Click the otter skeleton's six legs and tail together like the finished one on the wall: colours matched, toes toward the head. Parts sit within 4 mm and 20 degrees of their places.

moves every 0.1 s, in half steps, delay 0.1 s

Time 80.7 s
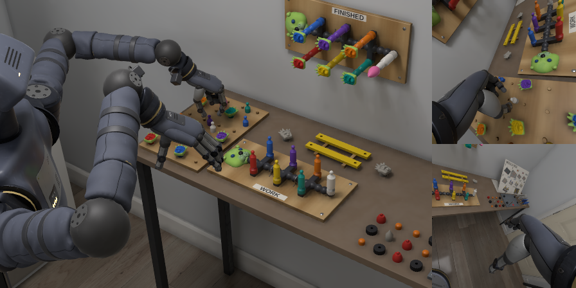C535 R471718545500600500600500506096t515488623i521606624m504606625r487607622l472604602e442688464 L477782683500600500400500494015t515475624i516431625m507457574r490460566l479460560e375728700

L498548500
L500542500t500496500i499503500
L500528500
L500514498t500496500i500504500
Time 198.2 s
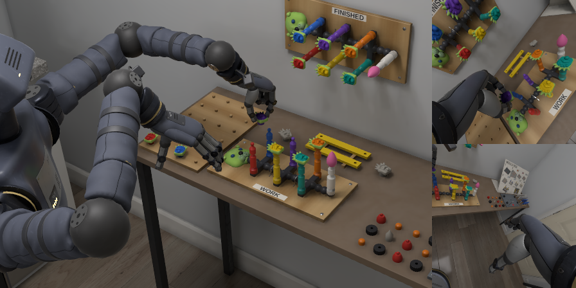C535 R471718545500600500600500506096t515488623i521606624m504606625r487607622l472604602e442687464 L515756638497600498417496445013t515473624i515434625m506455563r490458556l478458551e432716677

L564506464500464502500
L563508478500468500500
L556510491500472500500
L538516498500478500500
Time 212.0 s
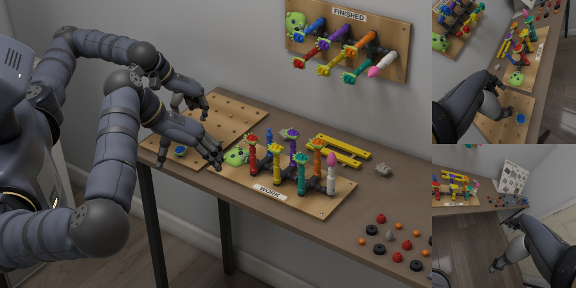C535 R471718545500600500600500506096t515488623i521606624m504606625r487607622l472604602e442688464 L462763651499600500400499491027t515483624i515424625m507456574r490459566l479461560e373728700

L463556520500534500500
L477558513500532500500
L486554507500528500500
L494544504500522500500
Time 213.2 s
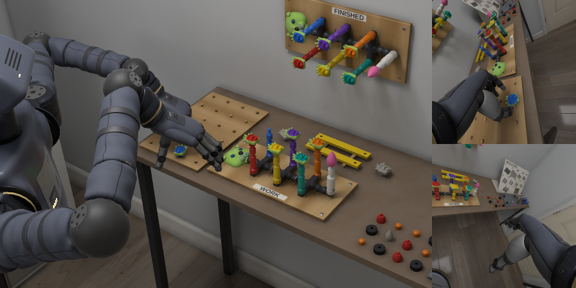C535 R471718545500600500600500506096t515488623i521606624m504606625r487607622l472604602e442688464 L454783655500600500403500525027t515483624i515424625m507456574r490459566l479461560e360728698

L500530500t500496500i499503500
L500522500t500495500i499504500
L500512500i500504500
Lt500496500i500505500
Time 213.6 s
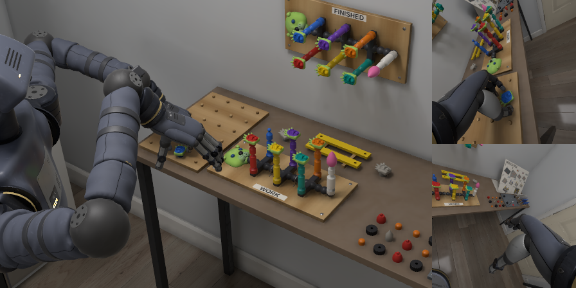C535 R471718545500600500600500506096t515488623i521606624m504606625r487607622l472604602e442688464 L454789655500600500403500525024t515480624i515426625m507456574r490459566l479461560e361728699

Lt500497500
Lt500497500i500504500
Lt500496500i500505500
hold
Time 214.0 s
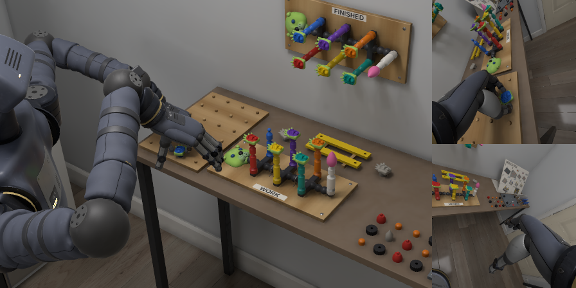C535 R471718545500600500600500506096t515488623i521606624m504606625r487607622l472604602e442688464 L454790655500600500403500525017t515476624i515431625m507456574r490459566l479461560e361728699

L500498500t500496500i500505500
L500490500t500498499i500503499
L500478500500498500500t501491498i502510498m500500498r500500498l500499498
L500462500500490500500t501485496i502515495m500500497r500500497l501500497
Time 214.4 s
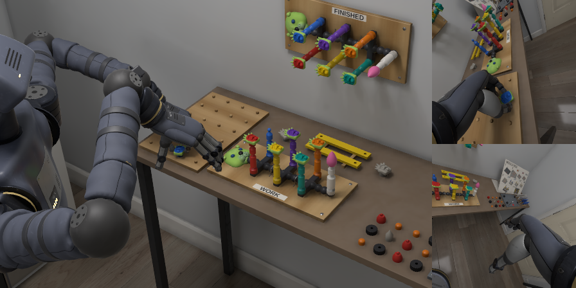C535 R471718545500600500600500506096t515488623i521606624m504606625r487607622l472604602e442688464 L454788655500600500403500525014t515474624i515433625m507456574r490459566l479461560e361728699

L504448500500482500500t501483495i502516495m500500497l501499497
L510434497500474502500t501482495i502516495m500500497r500500497l501499497
L518424495500468502500m500500497r500500497
L532424494500466502500m500500497l500500498
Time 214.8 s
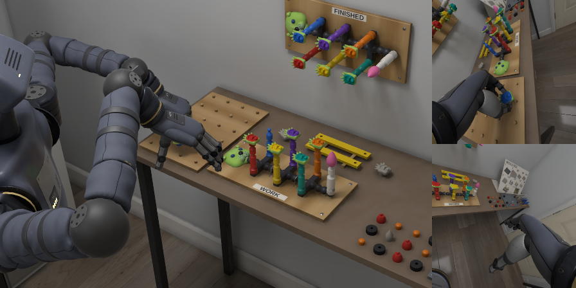C535 R471718545500600500600500506096t515488623i521606624m504606625r487607622l472604602e442688464 L455778655499600500401499513013t515473624i515435625m507456571r490459563l479460556e362728699

L544428492500466502500m500500497r500500497l500500498
L557438489500466502500
Re502500500 L569450486500466502500m500500497r500499497l500499498e606478496
L577464486500466502500e607472488
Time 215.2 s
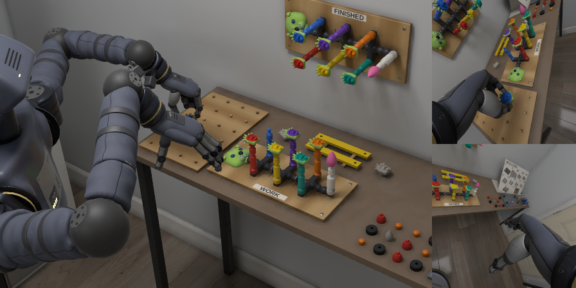C535 R471718545500600500600500506096t515488623i521606624m504606625r487607622l472604602e442688464 L464762654498600500401498487013t515473624i515435625m507456567r490459559l479460554e378727700

L583476485500466502500m500500497r500499498l500499498e609472478
L583490483500466502500
L585496485500464500500
L585500485500464500500m500499499r499499499l500499499
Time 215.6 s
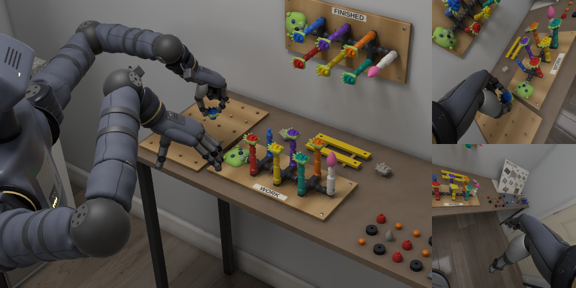C535 R471718545500600500600500506096t515488623i521606624m504606625r487607622l472604602e442688464 L485756650496600498409496458013t515473624i515435625m507456564r490458557l478459552e407721694

L585502483500466500500
L585502483500466500500e585486447
L583504485500466502500e581484441
L575506486500468500500
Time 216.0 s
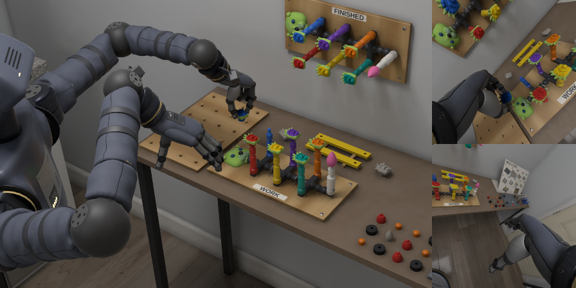C535 R471718545500600500600500506096t515488623i521606624m504606625r487607622l472604602e442688464 L501757647496600497422495438013t515473624i515435625m507455563r490458556l478458551e422719685

L563510488500472500500
L542518494500480500500
L522522497500486500500
L510514499
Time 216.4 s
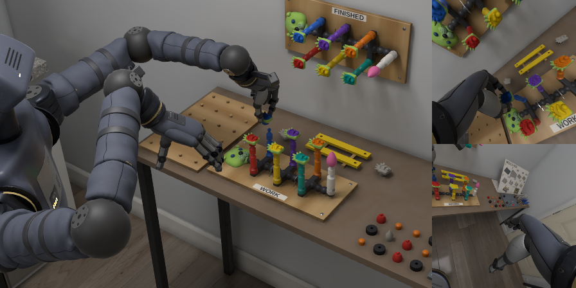C535 R471718545500600500600500506096t515488623i521606624m504606625r487607622l472604602e442688464 L516760644496600496437494422013t515473624i515435625m507455563r490458556l478458551e436719673

L502502500502498498500
hold
hold
L502504500500500498500
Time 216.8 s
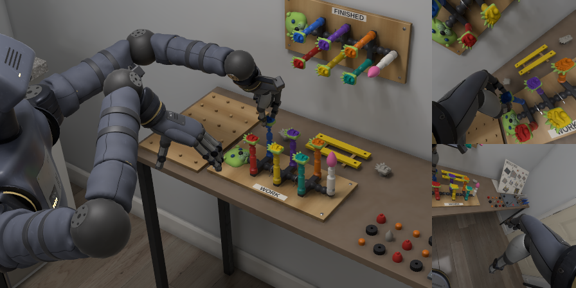C535 R471718545500600500600500506096t515488623i521606624m504606625r487607622l472604602e442688464 L516761645497600496439495421013t515473624i515435625m507455563r490458556l478458551e436719673

L502510500t502481495i503516495r500499499
L500516500500500498500
L500516500
L500516500
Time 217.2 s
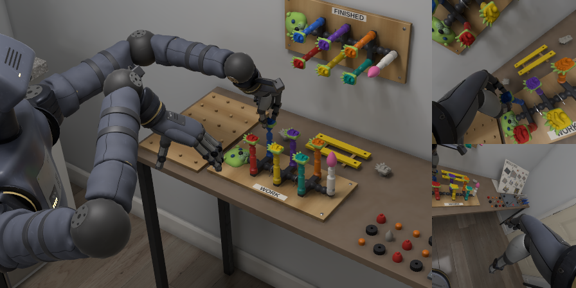C535 R471718545500600500600500506096t515488623i521606624m504606625r487607622l472604602e442688464 L517763644498600496439496421013t515473624i516435625m507455563r490457556l478458551e436720673

L500514500
L500516502500500502500
L502520502
L502520502
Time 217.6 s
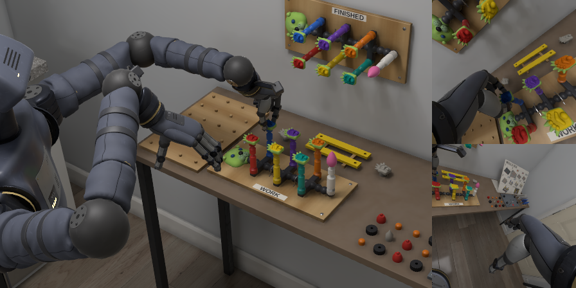C535 R470718545500600500600500506096t515488623i521606624m504606625r487607622l472604602e442688464 L517765645498600496439496421013t515473624i516435625m507455563r490457556l478458551e436721673

hold
hold
L500512500
L500506500t502486496i501513496
L502504500500500500500t501495499i501504499
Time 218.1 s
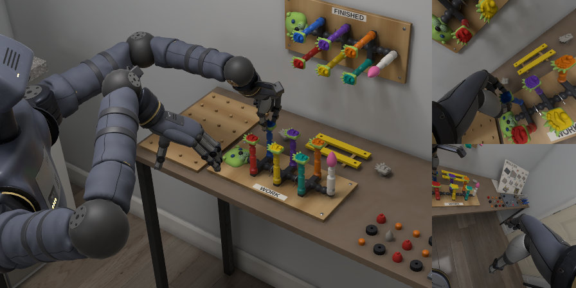C535 R471718545500600500600500506096t515488623i521606624m504606625r487607622l472604602e442688464 L517765644498600496439496421013t515473624i516435625m507455563r490457556l478458551e436721673

Lt500501500i500499500
L500502500t500502500i500498500
Lt500503500i500497500
L500500500t500504500i500496500
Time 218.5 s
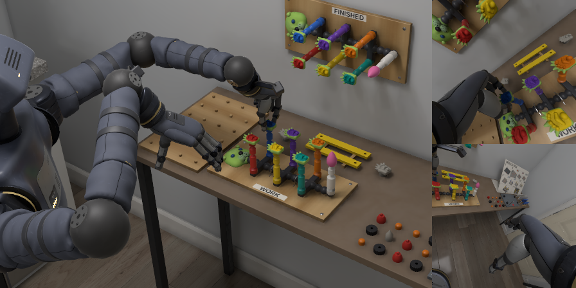C535 R471718545500600500600500506096t515488623i521606624m504606625r487607622l472604602e442688464 L517765645498600496439496421017t514476624i515432625m507455563r490457556l478458551e436721673

L500496500t500508500i500492500m500501505r500502504l501502503
L500486500t501506500m500501506l501503504
L498476498m499500507r500502507l500502504
L496462496i500498500m499500506e502478496
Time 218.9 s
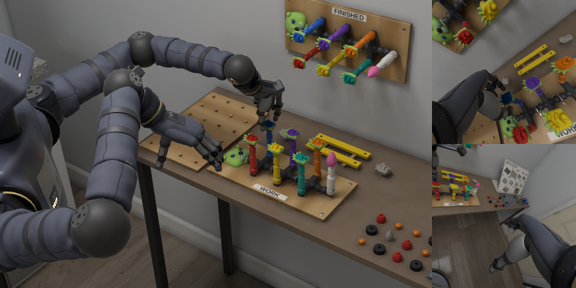C535 R471718545500600500600500506096t515488623i521606624m504606625r487607622l472604602e442688464 L517762644498600496439496421027t515482624i515425625m507456569r490459560l478460554e436720673

L494450492m500500505l500500502e500472496
L479442481r500500502e496470498
L464440466502500500500m500500502r500500502l501500502
L451450453r500500502
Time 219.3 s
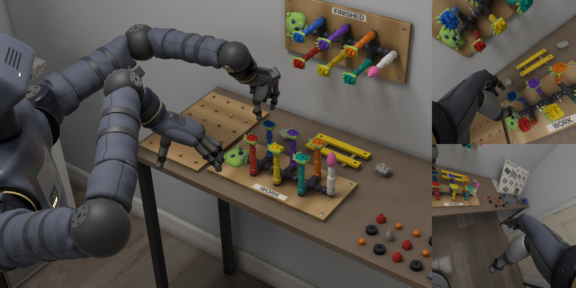C535 R471718545500600500600500506096t515488623i521606624m504606625r487607622l472604602e442688464 L512750640499600497439497421027t515483624i515424625m507456573r490460564l478460556e436714673

L441464441502500500500r500500502l500500502e496470496
L436480435502500500500l500500502e494456492
L434492434e489440489
L432500434502500500500e489436483
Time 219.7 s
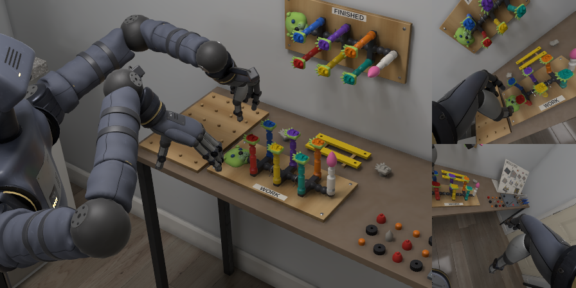C535 R471718545500600500600500506096t515488623i521606624m504606625r487607622l472604602e442688464 L499745627500600498439498421028t515483624i515424625m506456574r490460566l478460559e434704671

L434502436e491434476
L441506441500500500500e492440472
L451508451e494448470
L466514464e501472478
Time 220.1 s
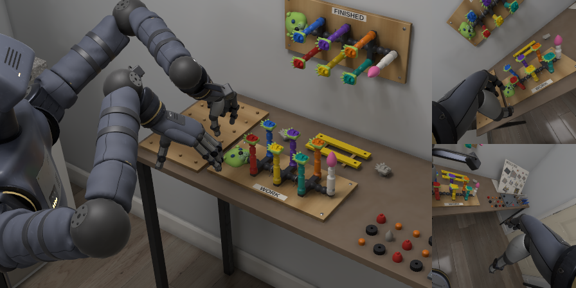C535 R471718545500600500600500506096t515488623i521606624m504606625r487607622l472604602e442688464 L487746615501600500439500421028t515483624i515424625m506456574r490460566l478460559e433694667

L479518479e505492488
L489514491e506502496
L498506498
hold
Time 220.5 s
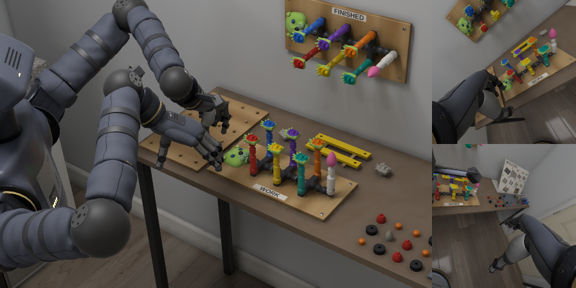C535 R471718545500600500600500506096t515488623i521606624m504606625r487607622l472604602e442688464 L483749611500600499439500421028t515483624i515424625m506456574r490460566l478460559e433690664

L500500500
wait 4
L500500500502500500500
hold
hold
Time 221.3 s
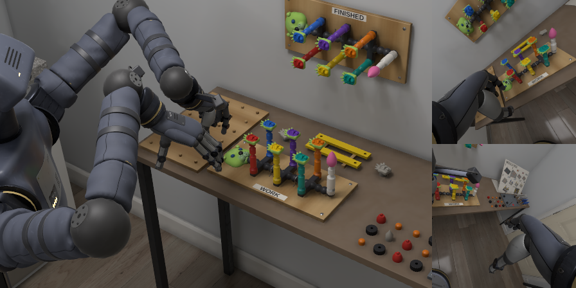C535 R471718545500600500600500506096t515488623i521606624m504606625r487607622l472604602e442688464 L483749611500600500439500421028t515483624i515424625m506456574r490460566l478460559e433691664

hold
hold
hold
hold
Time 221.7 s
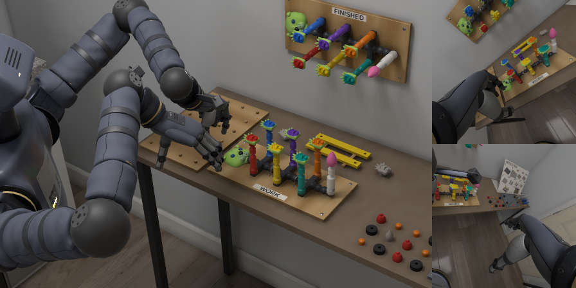C535 R471718545500600500600500506096t515488623i521606624m504606625r487607622l472604602e442688464 L483749611500600500439500421028t515483624i515424625m506456574r490460566l478460559e433691664

hold
hold
hold
hold
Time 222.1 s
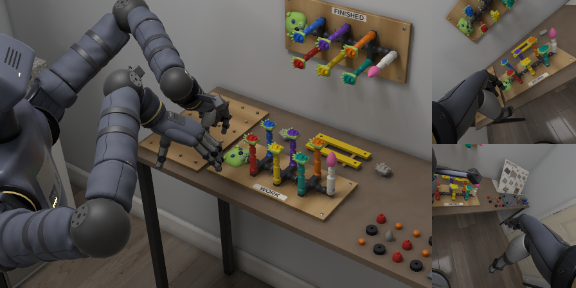C535 R471718545500600500600500506096t515488623i521606624m504606625r487607622l472604602e442688464 L483749611500600500439500421028t515483624i515424625m506456574r490460566l478460559e433691664

done
